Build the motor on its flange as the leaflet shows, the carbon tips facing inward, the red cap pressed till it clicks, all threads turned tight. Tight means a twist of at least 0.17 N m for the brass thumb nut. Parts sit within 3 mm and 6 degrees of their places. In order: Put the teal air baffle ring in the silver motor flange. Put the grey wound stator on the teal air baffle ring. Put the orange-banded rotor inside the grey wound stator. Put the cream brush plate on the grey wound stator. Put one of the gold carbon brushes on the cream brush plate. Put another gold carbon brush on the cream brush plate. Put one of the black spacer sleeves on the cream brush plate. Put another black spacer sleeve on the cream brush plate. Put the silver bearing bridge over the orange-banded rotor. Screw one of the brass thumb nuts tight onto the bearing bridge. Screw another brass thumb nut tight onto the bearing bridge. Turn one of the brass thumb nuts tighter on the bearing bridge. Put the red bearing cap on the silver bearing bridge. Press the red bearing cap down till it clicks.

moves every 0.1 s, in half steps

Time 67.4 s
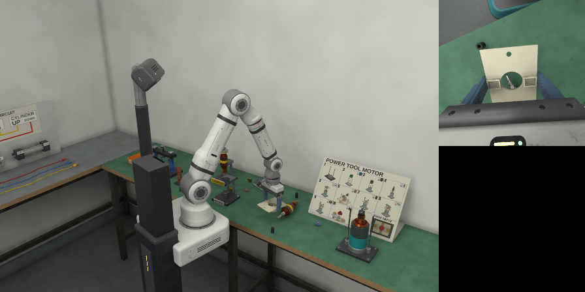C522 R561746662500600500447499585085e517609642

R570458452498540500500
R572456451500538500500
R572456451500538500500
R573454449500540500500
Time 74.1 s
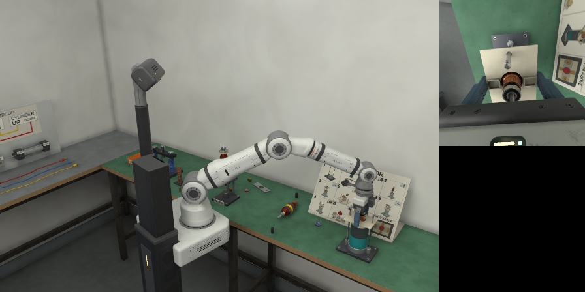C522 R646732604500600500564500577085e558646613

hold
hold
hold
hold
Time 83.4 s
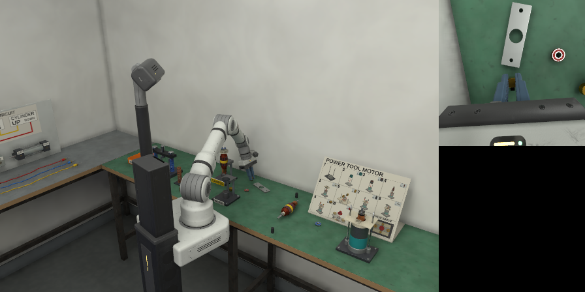C522 R545762765523595477430500429012e503656708

R541450422500514500500
R547452411500518500500
R550452408500520500500
R550454408500522500500
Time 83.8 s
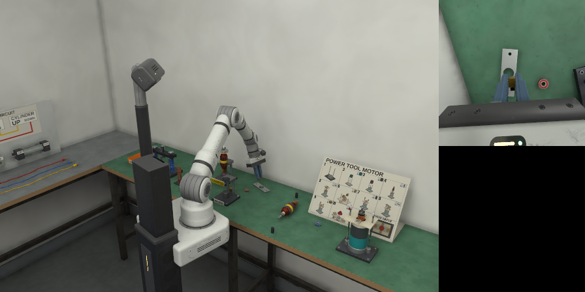C522 R555752747520595475421501438012e509642698

R550454408500522500500
R548456407498522500500
R548456407498524500500
R550458406498524500500
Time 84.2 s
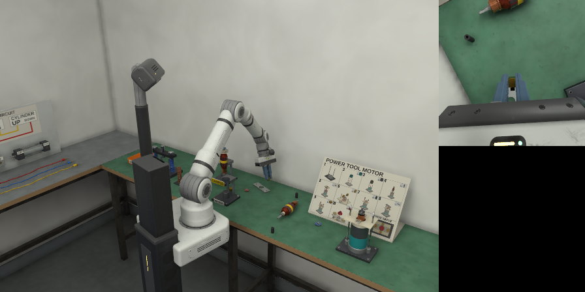C522 R565743728516595472412501452012e514631686

R550458406500524500500
R550458406500524500500
R550458408498526500500
R550460408498526502500
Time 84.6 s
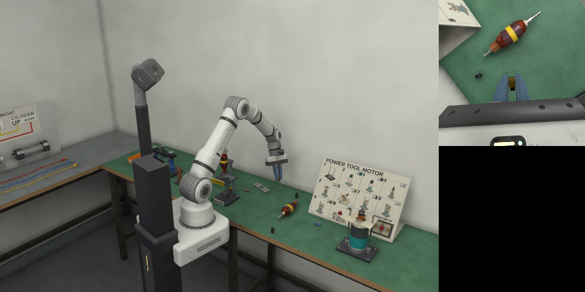C522 R576735708510595469405500469012e518624674

R550462408500526500500
R548462405500526500500
R548462405500528500500
R550462406498528500500
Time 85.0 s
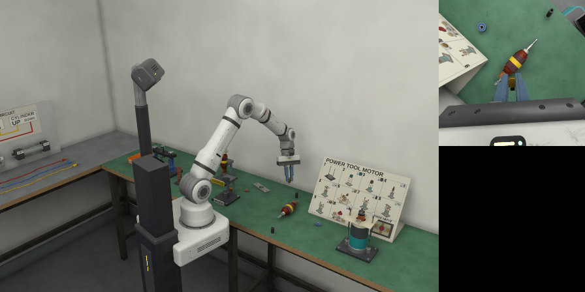C522 R587727688504595468401500488012e522620662

R552464406498528500500
R550464406498526500500
R550464406500526500500
R550466406500528500500
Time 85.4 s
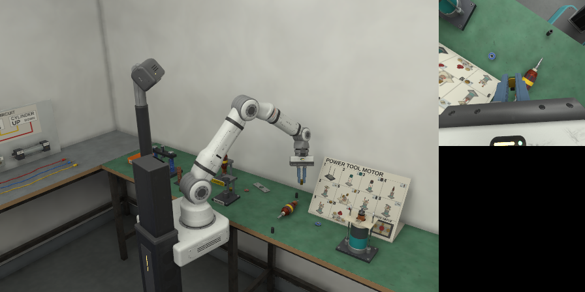C522 R597719669497595468400500508012e526618652

R550468406498528500500
R550470406498526500500
R553470404498526500500
R553472404500526500500
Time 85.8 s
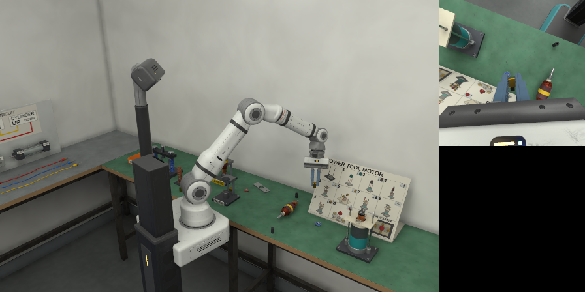C522 R607714651492595469403500525012e532619643

R553474404500524500500
R551476404498524500500
R553478404498524500500
R553482402500522500500
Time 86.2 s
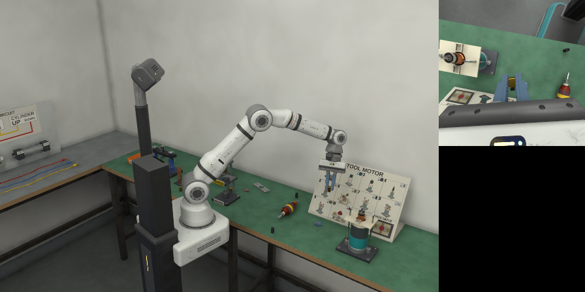C522 R618709631486594470409500542012e539623634

R553486402500522498500
R553490402498522498500
R555498403498520500500
R555512403498520500500
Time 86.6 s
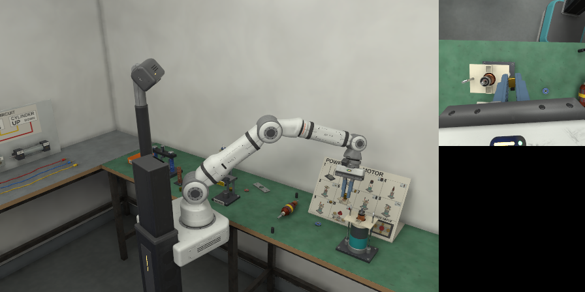C522 R631707608481595473418500557012e549633624

R550528410500518500500
R540550430500512500500
R529566457498508500500
R519564485
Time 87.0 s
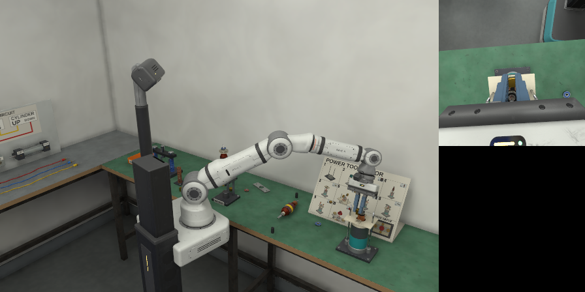C522 R638716596479594475423499564012e559647616

R512548502
R505524507
R501508504
hold
hold
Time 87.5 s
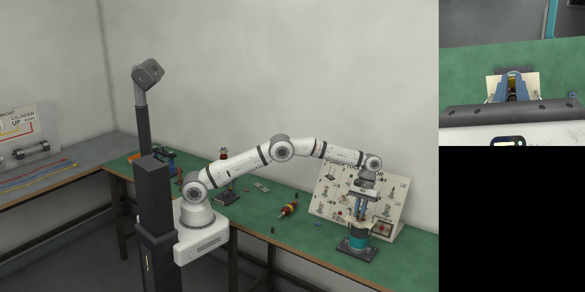C522 R639722597479594475423500564012e560651617

R500500500
R500504500
R500508500
R500510500
R500510500
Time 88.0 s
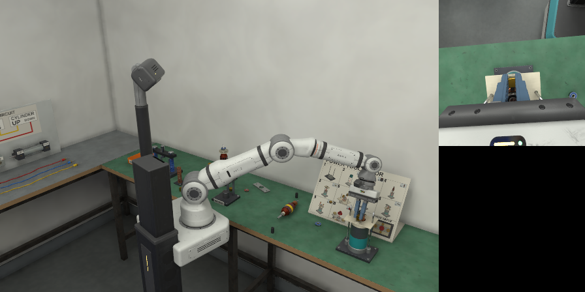C522 R640724597479594475423500564012e561651617

R498510500
R498510500
R500508500
R500512500
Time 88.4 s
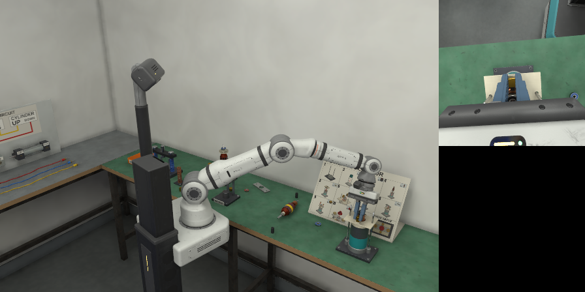C522 R639725597479594474423500564012e561651617

R500514498
R500514500
R500516500
R500518500
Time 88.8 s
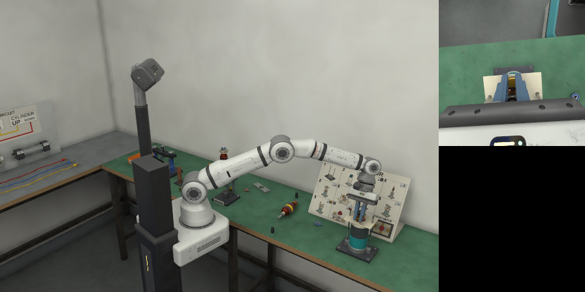C522 R639727597479594474423501564012e561652617

R500518500
hold
hold
R502502500500500500500
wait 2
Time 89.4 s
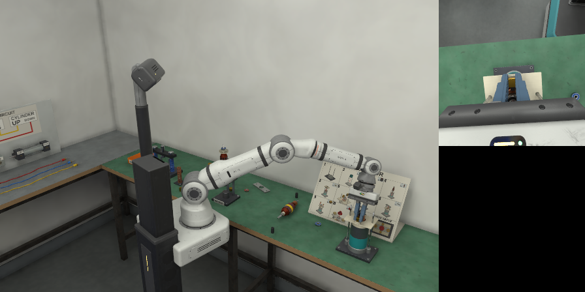C522 R640727597480594474423501564012e561652617

hold
R500500500
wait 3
R500500500500500500519
hold
hold
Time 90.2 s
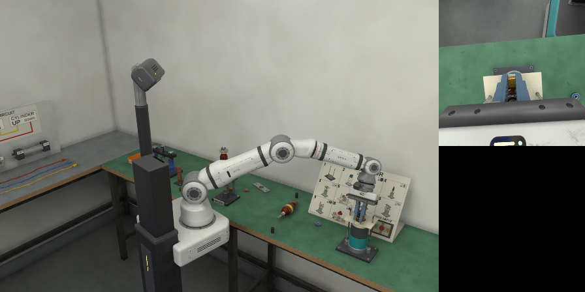C522 R640727597480594474423501564012e561652617

hold
hold
hold
hold
R498492500
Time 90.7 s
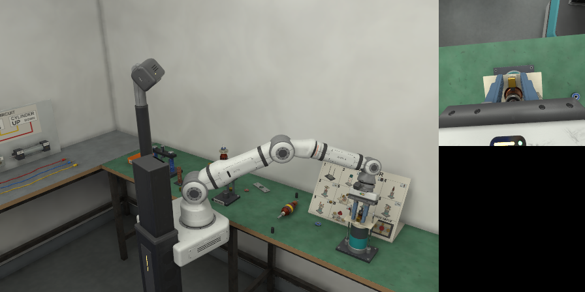C522 R640727597480594474423501564031e561652617

R498482500502500500500
R488466510
R473452523
R449450545500504498500
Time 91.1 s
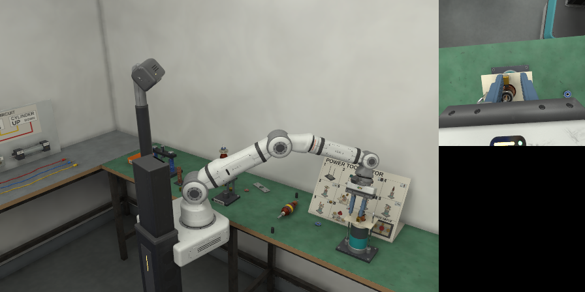C522 R637720599479595475423500564031e558646618

R430464560501508494500
R418482570503510494500
R413492573503512494500
R411500573505512495500
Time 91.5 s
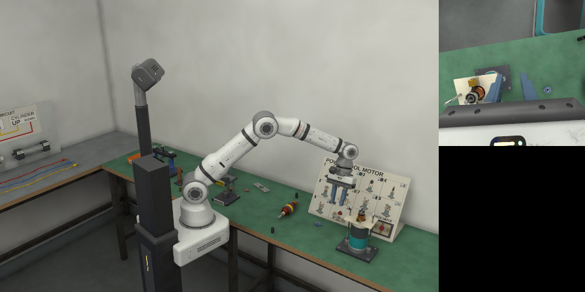C522 R619716614482596478429503570031e545628624

R411504571505512495500
R411506571505512497500
R413510571505512497500
R411512571505512497500
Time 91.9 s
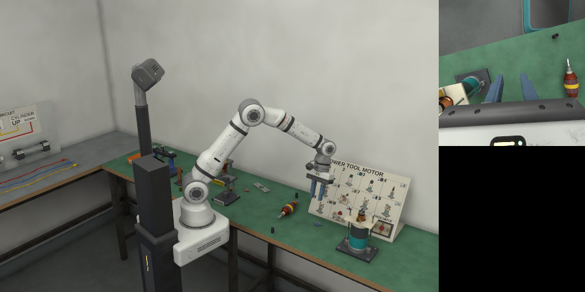C522 R600718629484597482435503576031e531616629

R411512571505512497500
R411512571505512497500
R413514571506510499500
R414516569506508499500
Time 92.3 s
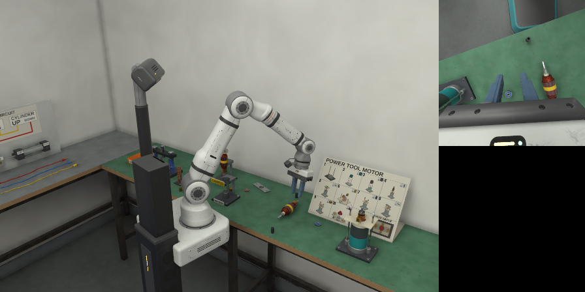C522 R584720642485598486440502580031e519609633

R414518569506508499500
R411518571504508499500
R411518571504506501500
R412518569506504503500
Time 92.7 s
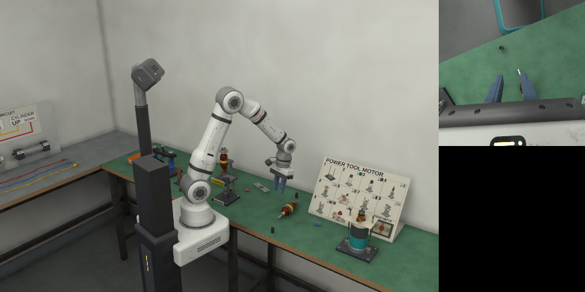C522 R566724657485598489445501583031e510605637

R414518569506504503500
R414520569506502503500
R412520569
R412520569503500505500
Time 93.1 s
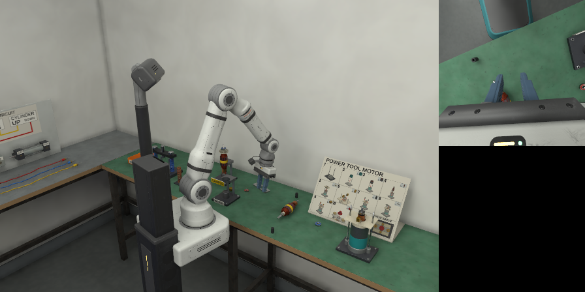C522 R547728671484598492446498584031e503603642

R412520569503498505500
R414520569503496507500
R414522569503496507500
R414522569503496507500
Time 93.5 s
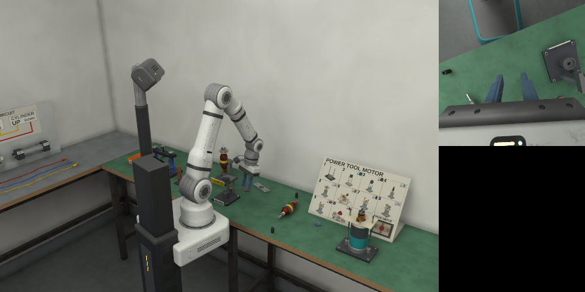C522 R526733687480598493444494583031e498603648

R412522569501496506500
R412522569500494508500
R413522571499494508500
R413522571499496508500
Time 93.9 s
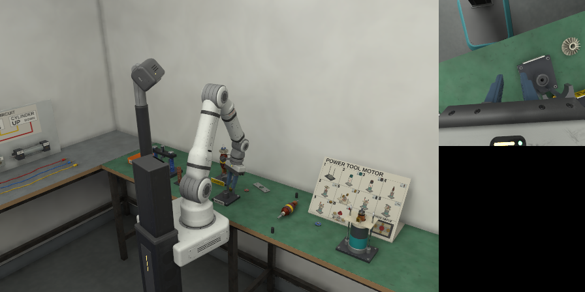C522 R508738701476597491442493581031e494605658

R413522571497496507500
R412524569497496507500
R414524569497498507500
R414522569497498507500
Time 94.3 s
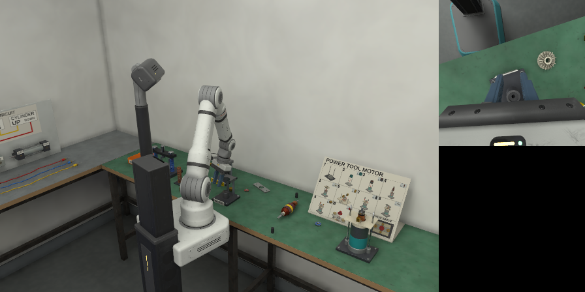C522 R492742713473595488440493580031e489610670

R413522571495498507500
R411524571493500505500
R413524571493502505500
R413522571493502505500
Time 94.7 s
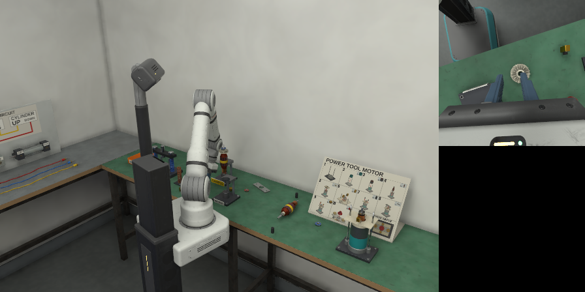C522 R471748729469593482441495580031e482617683

R414522569493502505500
R413522571493502505500
R413522571493504505500
R415520571493502503500
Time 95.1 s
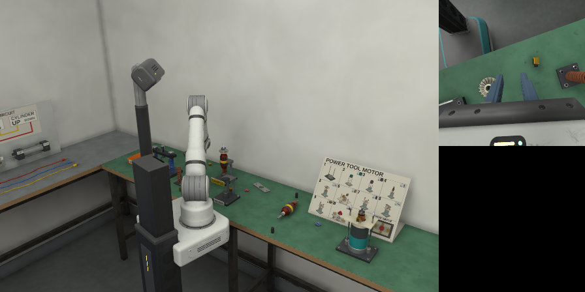C522 R453752743467591477442499582031e473627694

R415520571495498503500
R439514552
R473506523
R497498504500500500500
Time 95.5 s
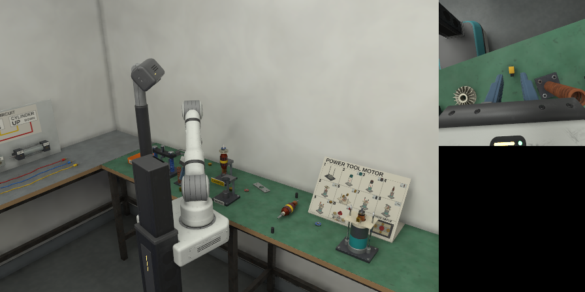C522 R442754751466591475441500581031e466635701

hold
hold
R491522494500498502500
R484542487
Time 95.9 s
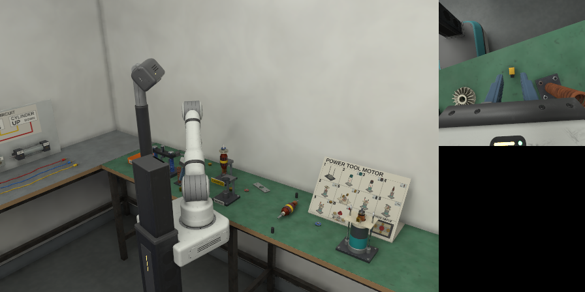C522 R441757751466591475440500580031e466635702

R479552484500498500500
R482546486
R488536488
R491526492
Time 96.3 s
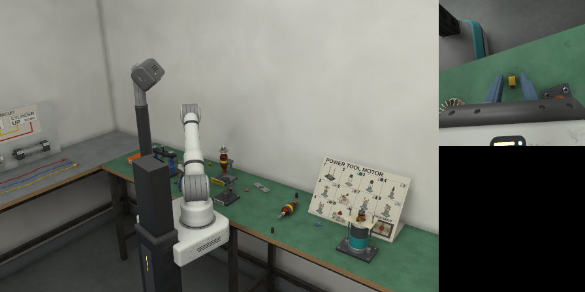C522 R438766748466591474440500580031e463640705

R495512495
hold
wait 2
R500500500500498500469
hold
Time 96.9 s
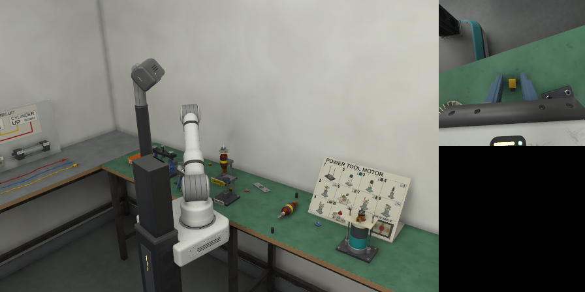C522 R438767748466591474440500580031e463641705

hold
hold
hold
hold
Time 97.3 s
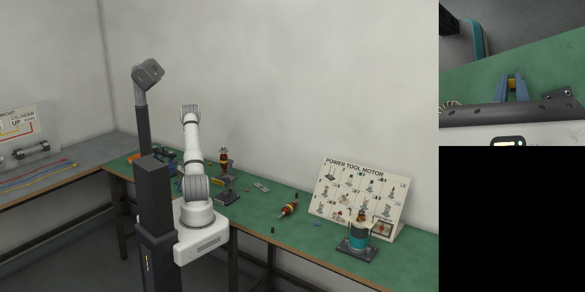C522 R438767748466591474439500579012e463641705

hold
hold
R507490497500502500500
R519474487500504500500
R540462473500510500500
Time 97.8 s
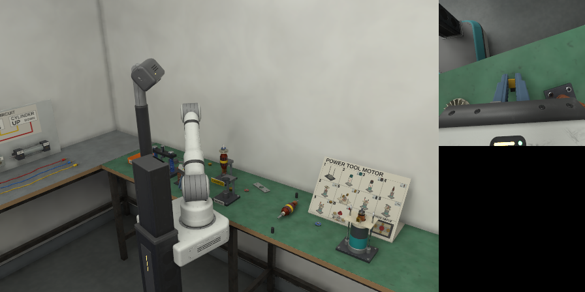C522 R440764746466591475441500581012e464639704

R563460457500516500500
R581462448500522500500
R588464445500526498500
R588466443501530496500
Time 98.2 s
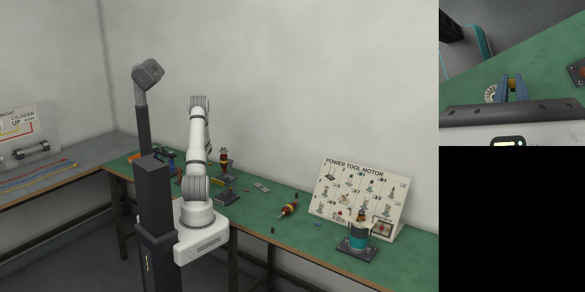C522 R457756736463591482456500590012e474628695

R588468443499534496500
R588468443498536498500
R588470443498536498500
R588470443500536498500
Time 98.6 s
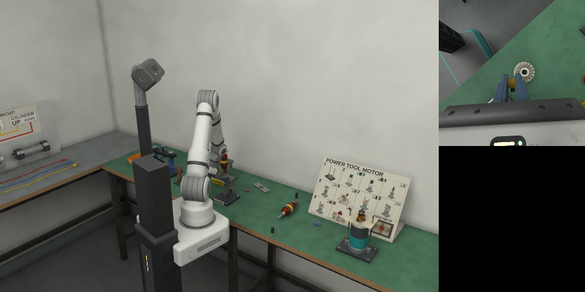C522 R475750724461592492480500598012e485618683

R585472447500538498500
R583474449498538498500
R578474452499538496500
R576474451499538496500
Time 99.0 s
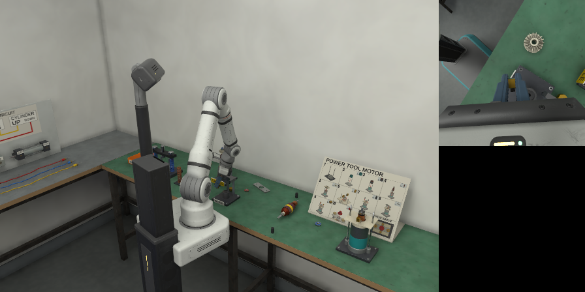C522 R493744713461592503508500600012e494611670

R576476453498540498500
R576478455498540500500
R573480457498538498500
R572478455500538498500
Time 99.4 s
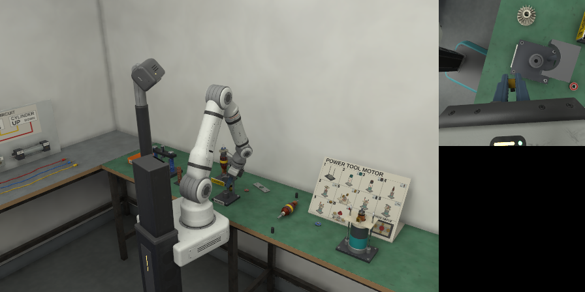C522 R508740704464592513536501593012e499607659

R572478455500538498500
R573480457498538498500
R573480459498538498500
R571480457498538498500
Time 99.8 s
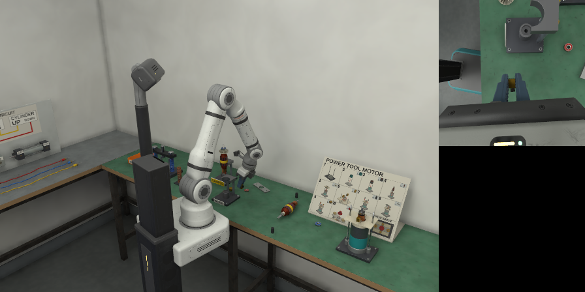C522 R524735695470593523561500579012e501604649

R572480455500540500500
R573480457500540500500
R575480457500538498500
R576480455498538498500
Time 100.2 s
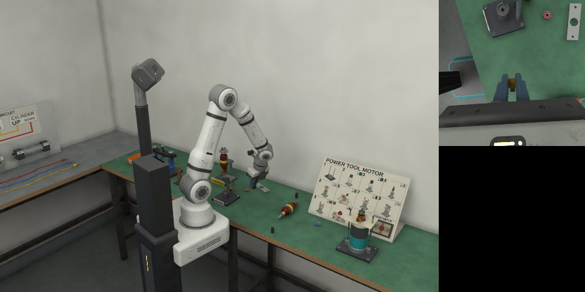C522 R540731685478593530581500559012e503603641

R576480451498538498500
R578480452500538500500
R581480450500540500500
R585480449500540500500
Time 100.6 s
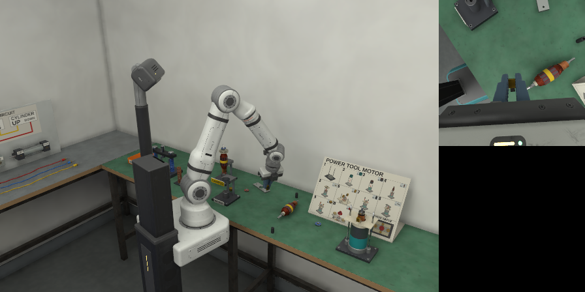C522 R554727676486593535593500537012e505603635

R587478447500540498500
R590478446500538498500
R590478442500538498500
R593480440500538500500
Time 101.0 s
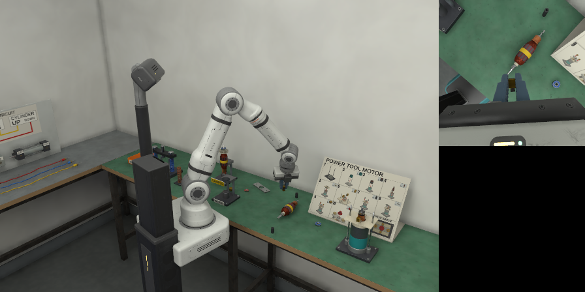C522 R575722663498593538600500507012e509604630

R595480441500538500500
R597480441500536498500
R595480441502534498500
R595480439502532498500
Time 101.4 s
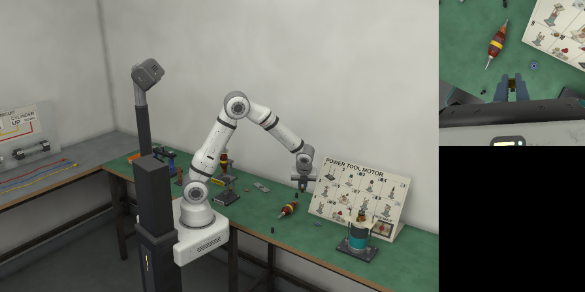C522 R595718651507592538598500481012e516606625

R595480439500532498500
R595482439500530498500
R595484439502528498500
R595486437502528498500
